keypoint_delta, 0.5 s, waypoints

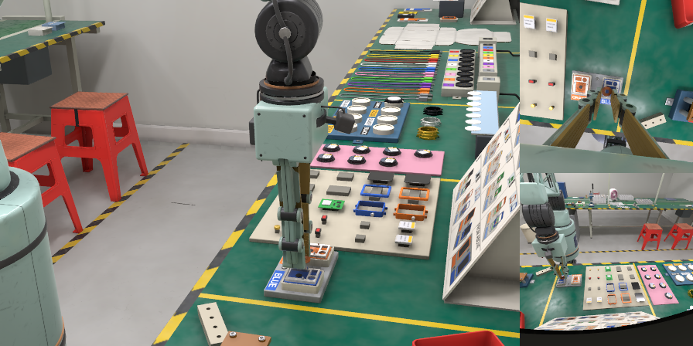R 36 504 951, 1 100 1, -28 1 -96, 24. Camera 1371, -1 37 93, 100 4 0

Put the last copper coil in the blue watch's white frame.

R496506493495500492498499500
